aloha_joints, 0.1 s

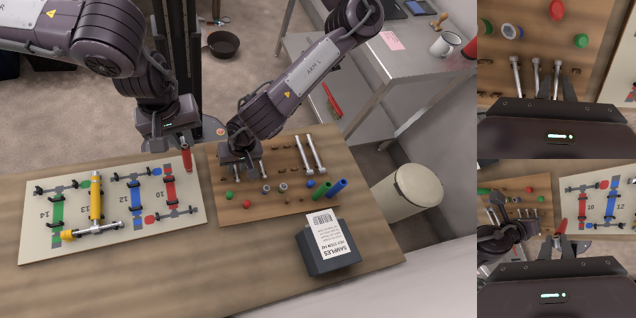R joints 73 32 -77 104 -84 -8 -21, 438 -40 1022, 0 23 -97, 0 -97 -23, 17. L joints 60 27 -89 84 -74 -25 142, 435 97 839, -1 1 -100, -3 -100 -1, 22. Torso joints 840. Base. Camera 754 -50 1522, -44 21 -87, 23 97 11
[1.041, 0.471, -1.559, 1.470, -1.284, -0.443, 2.478, 0.20, 1.283, 0.562, -1.352, 1.814, -1.464, -0.139, -0.369, 0.15, 0.840, 0.000, 0.000, 0.000]

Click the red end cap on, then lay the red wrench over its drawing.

[1.031, 0.463, -1.563, 1.449, -1.267, -0.447, 2.462, 0.00, 1.283, 0.563, -1.352, 1.816, -1.464, -0.138, -0.369, 0.00, 0.840, 0.000, 0.000, 0.000]
